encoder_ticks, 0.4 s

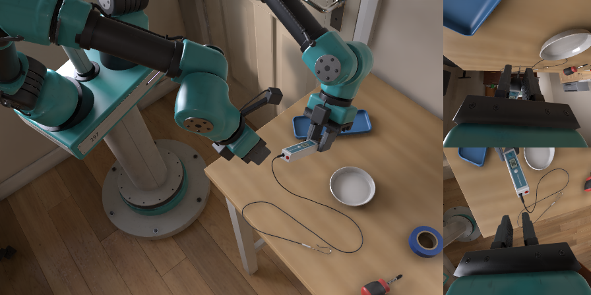R joints -19 36 93 -14 33 135, 703 -81 167, 34 30 -89, 90 -37 22, 21. L joints -11 56 60 16 61 -100, 777 57 79, 2 -56 -83, 97 -18 15, 23. Camera 959 -420 842, -40 38 -83, 81 58 -12
1834,2454,3109,1888,2428,3587,21,1920,2688,2729,2228,2738,916,23

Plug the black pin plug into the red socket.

1824,2469,3105,1879,2412,3605,21,1939,2718,2645,2257,2836,776,0
